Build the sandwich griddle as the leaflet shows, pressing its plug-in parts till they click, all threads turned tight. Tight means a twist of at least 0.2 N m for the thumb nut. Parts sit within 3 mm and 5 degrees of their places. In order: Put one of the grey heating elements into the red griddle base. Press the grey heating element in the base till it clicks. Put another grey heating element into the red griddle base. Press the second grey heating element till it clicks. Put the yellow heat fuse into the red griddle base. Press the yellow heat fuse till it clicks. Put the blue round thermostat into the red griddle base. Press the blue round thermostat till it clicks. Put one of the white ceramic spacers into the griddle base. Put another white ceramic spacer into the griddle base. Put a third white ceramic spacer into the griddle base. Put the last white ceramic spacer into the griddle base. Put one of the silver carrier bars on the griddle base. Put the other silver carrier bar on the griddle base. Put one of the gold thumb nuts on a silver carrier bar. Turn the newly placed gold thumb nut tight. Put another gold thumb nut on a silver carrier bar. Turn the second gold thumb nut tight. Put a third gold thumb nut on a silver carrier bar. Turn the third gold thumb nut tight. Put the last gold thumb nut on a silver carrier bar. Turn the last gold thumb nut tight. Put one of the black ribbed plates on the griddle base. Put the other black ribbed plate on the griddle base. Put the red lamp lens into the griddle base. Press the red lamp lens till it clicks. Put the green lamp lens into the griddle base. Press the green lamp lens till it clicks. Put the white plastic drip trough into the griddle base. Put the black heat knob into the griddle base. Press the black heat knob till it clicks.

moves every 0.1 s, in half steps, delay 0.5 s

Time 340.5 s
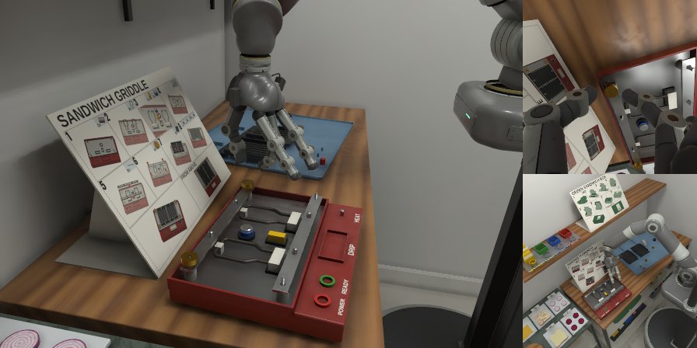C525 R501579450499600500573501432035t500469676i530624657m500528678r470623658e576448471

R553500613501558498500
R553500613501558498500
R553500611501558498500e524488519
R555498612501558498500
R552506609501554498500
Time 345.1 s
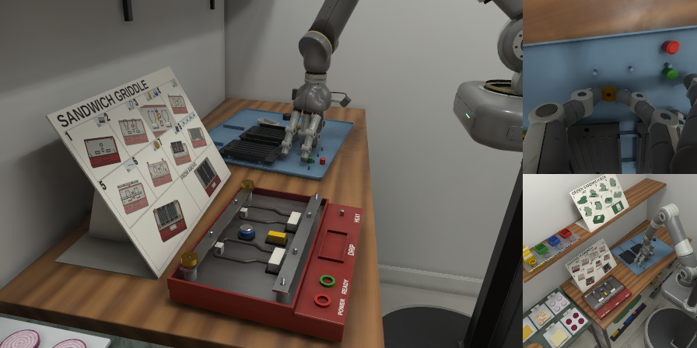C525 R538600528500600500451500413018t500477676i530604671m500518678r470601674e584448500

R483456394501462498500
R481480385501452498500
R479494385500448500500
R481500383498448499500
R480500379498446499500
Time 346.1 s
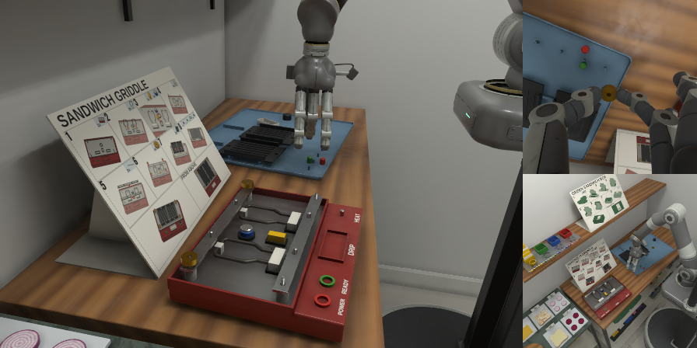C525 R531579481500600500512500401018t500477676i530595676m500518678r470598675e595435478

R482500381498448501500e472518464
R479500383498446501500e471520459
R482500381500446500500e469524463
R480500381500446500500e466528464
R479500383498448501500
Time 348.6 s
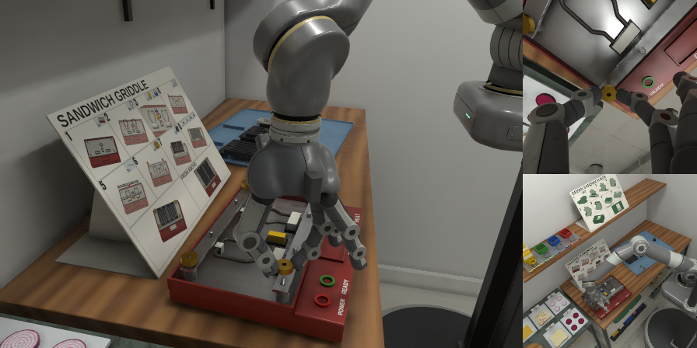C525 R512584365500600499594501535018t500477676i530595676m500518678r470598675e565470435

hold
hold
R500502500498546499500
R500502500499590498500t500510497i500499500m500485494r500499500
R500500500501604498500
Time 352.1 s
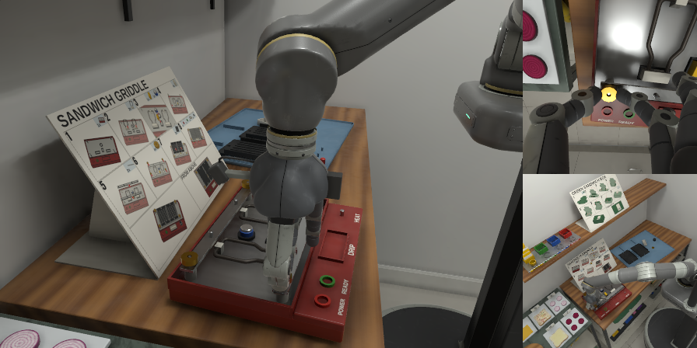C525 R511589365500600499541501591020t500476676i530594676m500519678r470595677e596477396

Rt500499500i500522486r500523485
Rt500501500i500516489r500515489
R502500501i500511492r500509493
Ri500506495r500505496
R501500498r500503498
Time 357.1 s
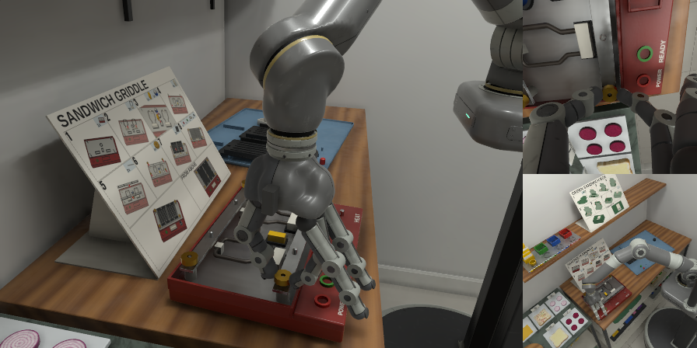C525 R511589364500600499580500440018t500478675i530607671m500520678r470610669e569470428

R500498500498604499500r500496502
R502498501501602498500
R502498501501604498500
R502498501500604500500r500498501
R502498501500602500500
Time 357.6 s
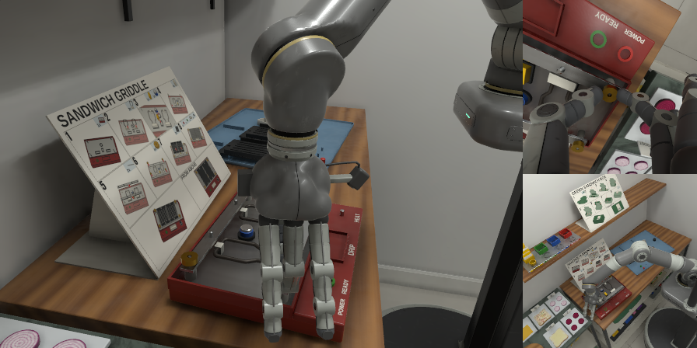C525 R511589364500600499493499400018t500478676i530608670m500519678r470602674e575468421

R500498500501602498500
R500498500499604498500
R502498501500604500500
R502498501500604500500
R500498500500602500500e527508468
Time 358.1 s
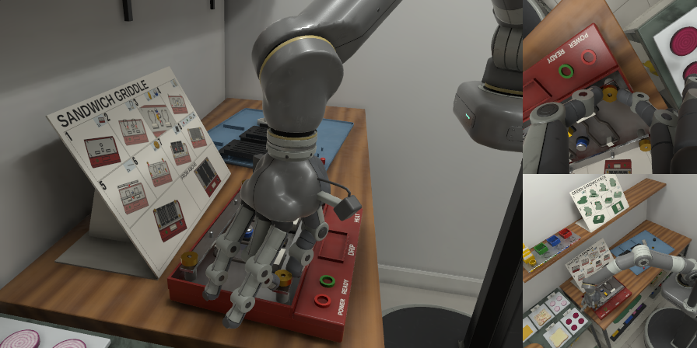C525 R511589364500600499412499452018t500478675i530608670m500520678r470598675e580469414

R500498500500602500500
R502498501500604500500
R502498501500604500500
R500498500501602498500
R500498500501604498500
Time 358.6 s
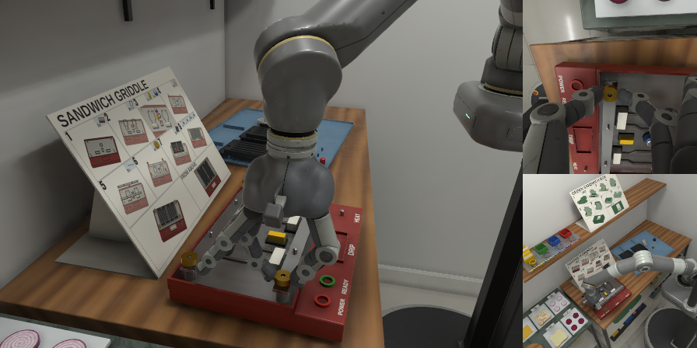C525 R511589364500600499417501556018t500478676i530608670m500520678r470597676e586471407

R500498500500604500500t500505498m500492497
R502498501500602500500t500499500m500499500
R500498500500580500500t500498500m500501500
R500498500500538500500t500497500m500502500
Rt500497500m500503500
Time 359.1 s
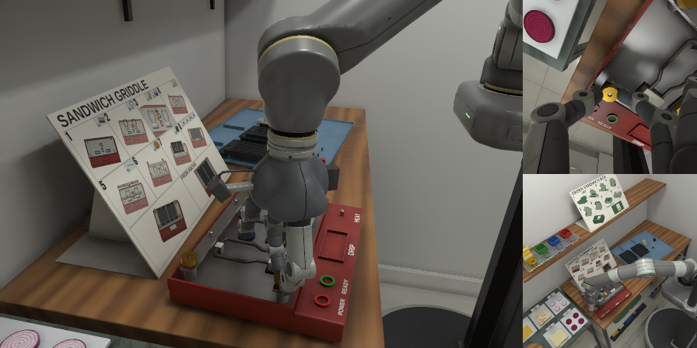C525 R511589364500600499492501600018t500478676i530608670m500520678r470597676e592475399

Rt500496500i500505497m500504499r500508496
Ri500509494r500516491
Ri500511491r500520487
Rt500498500i500510492m500501500r500515489
R499500504t500499500i500508493r500509492
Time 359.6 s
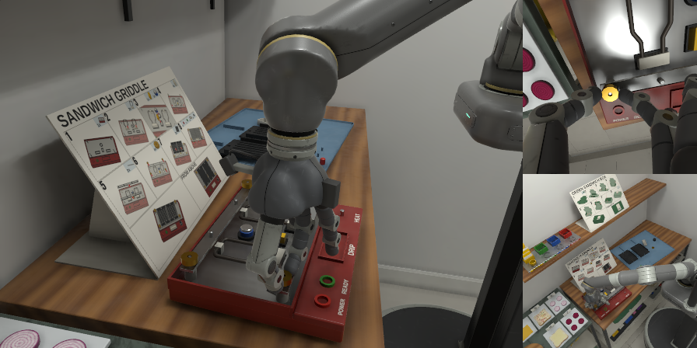C525 R511589364500600499555501583025t500475676i530608670m500523678r470597676e596478395

Ri500505495r500509492
Rr500508493
Ri500503497
Ri500503497r500506494
R500500500500494500500i500503497r500503497
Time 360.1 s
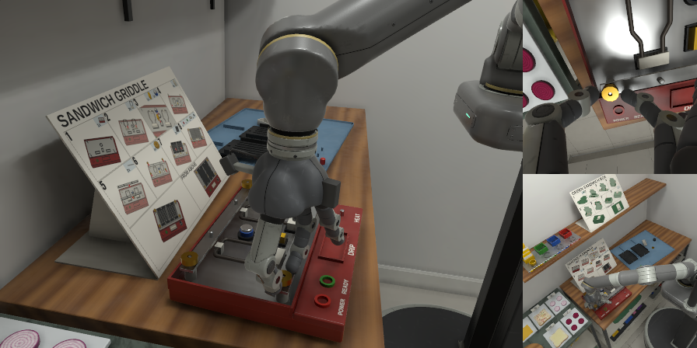C525 R511589364500600499555501584031t500472676i530622659m500526678r470616665e596478395

R500498500500456500500i500503497r500503497
R499498502500416500500i500503497r500503497
R499498502499398502500i500503497r500506494
R500498500499396502500i500504496
R502498499500396500500e481486524
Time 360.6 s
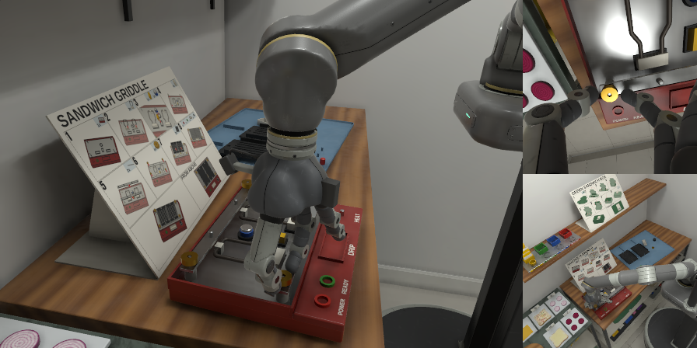C525 R511589364500600499554501584031t500472676i530619662m500526678r470620661e596478395

R500498500500396500500i500506495
R499500502500396500500
R499500502499398502500
R500498500499398502500i500505496
R502498501500396500500i500505496
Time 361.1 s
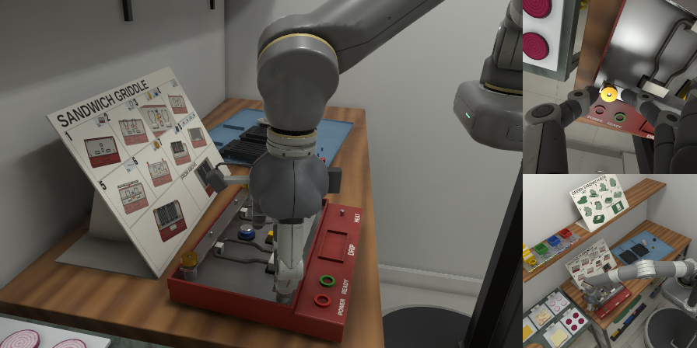C525 R511588364500600499475501597031t500472676i530615665m500526678r470619662e590473402

R502500501500396500500i500505496
R500500500500396500500i500504496
R500500500500398500500
R500500500499398502500
R499500502499396502500
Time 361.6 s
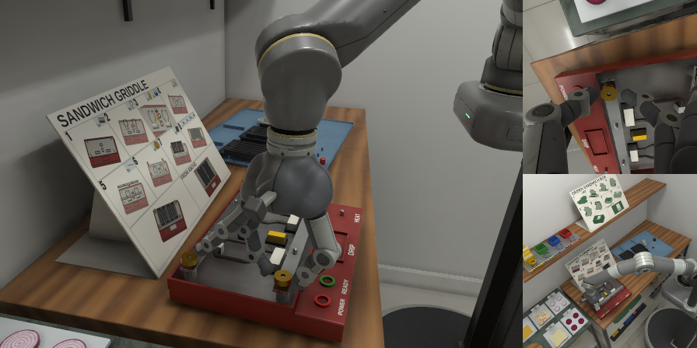C525 R511588364500600499405500531031t500472676i530620662m500526678r470619662e584469410

R501498502500396500500
R500500500500398500500e485500519
R500500500499398502500
R502500501501396502500
R499500502502396501500
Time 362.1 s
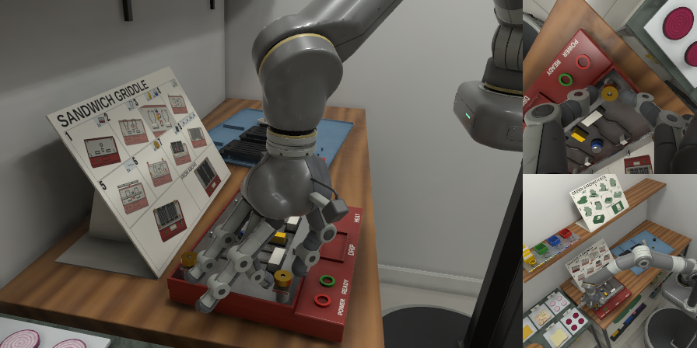C525 R511588364500600499429499429031t500472676i530624657m500526678r470619662e578468418

R500500500500396500500
R500500500500396500500
R500500500499398502500
R500500500499398502500
R500500500500396500500
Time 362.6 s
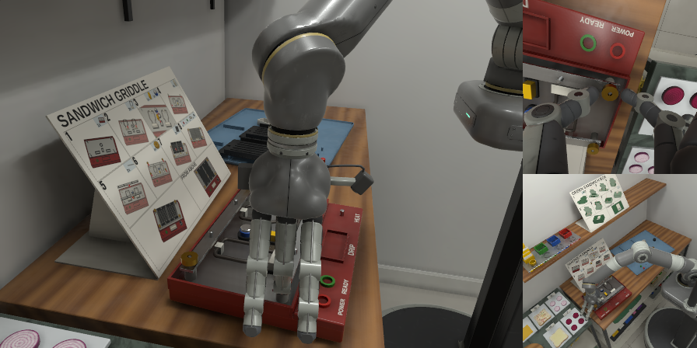C525 R511588364499600499511499401031t500472676i530624657m500526678r470619662e573468424

R500502500500396500500t500504500m500497500
R499502502499396502500t500505500m500491500
R499500502499404502500t500505500m500496500
R500500500500442500500t500505500m500500501
Rt500505500m500502500
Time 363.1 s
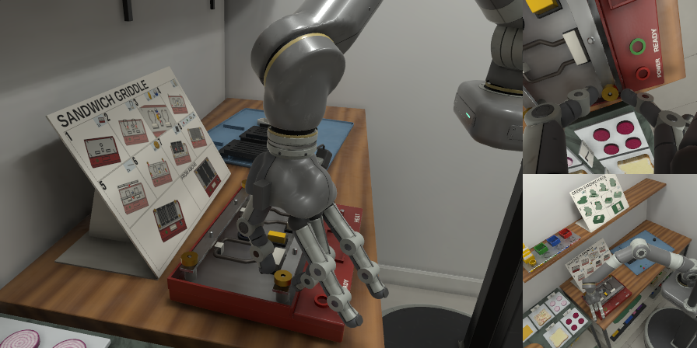C525 R511588364500600499590500456031t500472676i530624657m500526678r470619662e567470430

Rt500501499m500496499
R502500501500510500500t500504498i500495504m500489497r500503497
R502500501500546500500t500508497i500493506m500484495r500499501
R500500500500586500500t500510496i500492506m500485494r500495504
R500498500500602500500t500510497i500492506m500485495r500494504
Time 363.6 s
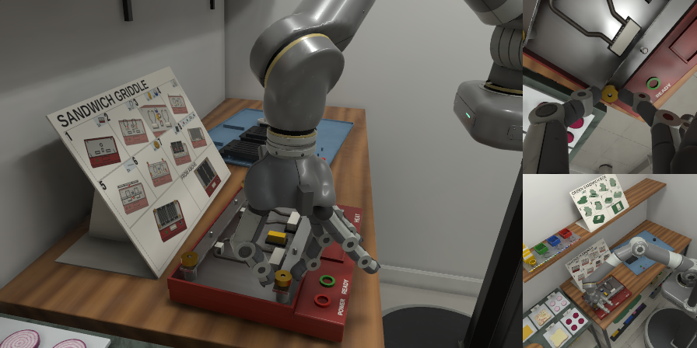C525 R511589364500600499595500530022t500477676i530624657m500522678r470619662e564472434

R500498500501604498500i500492506r500494504
R500498500501604498500i500492505r500494504
R500500500500604500500i500492505r500492505e522492473
R500500500500604500500i500492505m500484494r500492505
R500498500500604500500i500492505
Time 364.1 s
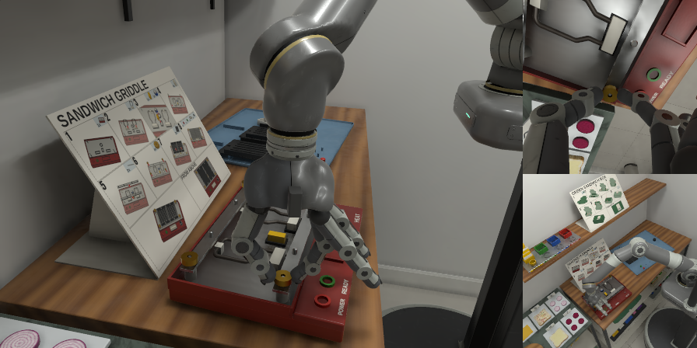C525 R511589365500600499597500476018t500478675i530616664m500520678r470613666e566471431

R498500499499604498500i500492504r500496502
R498500501499602498500i500491504
R498500501500602500500
R498500501500604500500i500496502r500497501
R499500502500604500500
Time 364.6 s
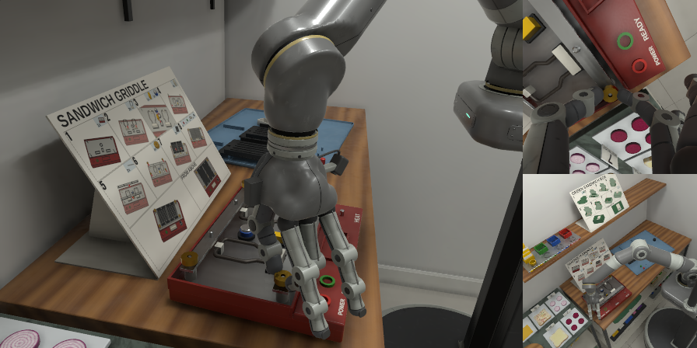C525 R511589364500600499541499409018t500479675i530605671m500520678r470604672e572469425

R499500502501604498500r500497501e525502469
R499500502501604498500r500496502
R499500502500604500500
R499500504500602500500
R499500502501602498500
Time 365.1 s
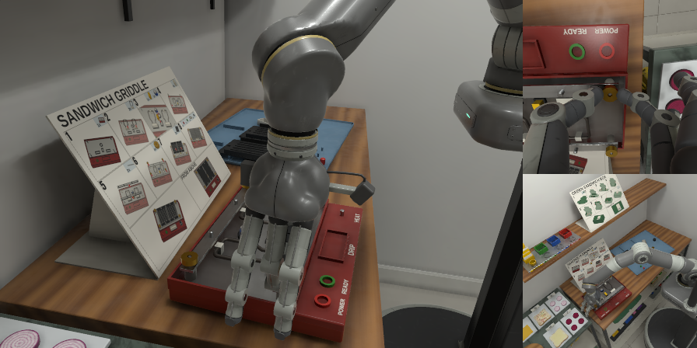C525 R511589364500600499438499421018t500478675i530595676m500520678r470598675e577468418

R499500502501604498500
R499498504500604500500
R499498504500604500500
R501500502500604500500
R501500502500604500500
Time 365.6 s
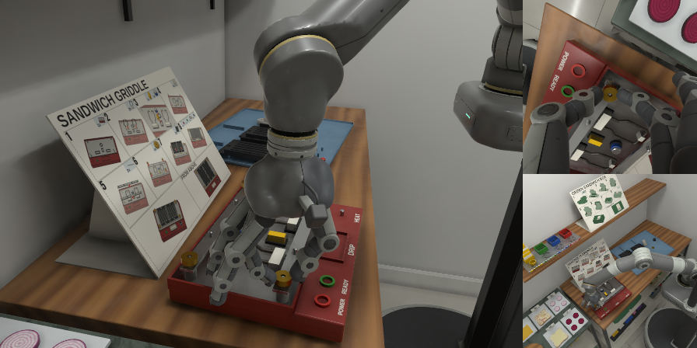C525 R511589364500600499400500499018t500478676i530594676m500520678r470595677e583470411

R501500502501604498500
R501500502501602498500
R501500502501602498500t500508497m500489496e527520468
R501500502500604500500t500503499m500496499
R502500501500596500500t500499500m500501500
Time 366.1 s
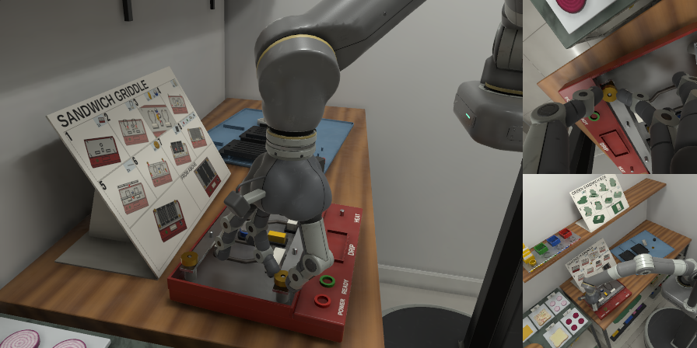C525 R511589364500600499454501589018t500478676i530594676m500519678r470595677e589472404

R500498500500560500500t500498500m500502500
Rt500497500m500503500
Rt500496500m500504500
Rt500495500i500514493m500504500r500515492
Rt500497500i500517491r500520488
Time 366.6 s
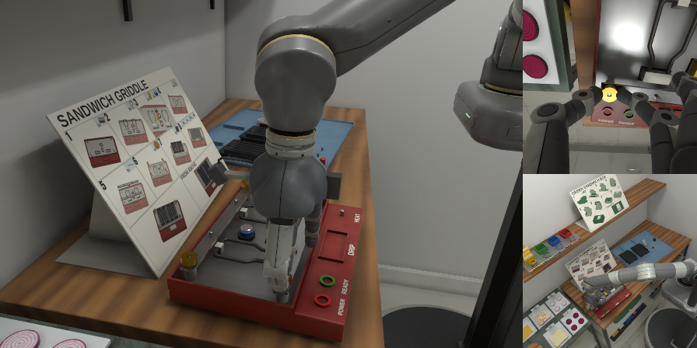C525 R511589364500600498540502592019t500477676i530594676m500520678r470594677e595477396

Ri500517490r500521487
R502500501500476500500i500516489r500516489
R502500501500434500500i500513490r500510492
R499498502502406501500i500509493r500505495
R499498502500396500500i500505496r500504496
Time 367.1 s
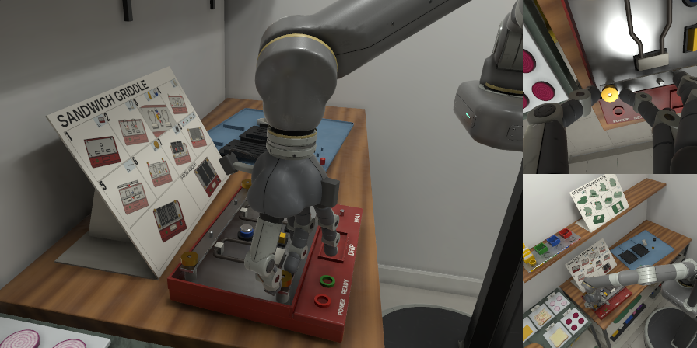C525 R511589364499600499555501584030t500472676i530602673m500525678r470602673e596478395

R500498500500396500500
R499498502499396502500i500501499
R500498500499396502500
R502500501500396500500
R500500500500398500500
